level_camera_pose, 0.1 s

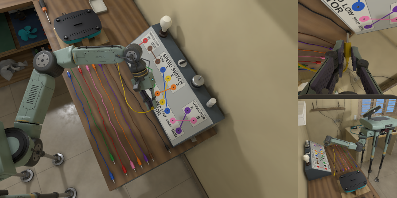R 98 849 340, 38 69 -61, 84 -53 -7, 13. Base. Camera 1008, 9 91 40, 100 -10 0
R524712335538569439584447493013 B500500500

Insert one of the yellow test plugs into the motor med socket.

R529718340539569439585447496009
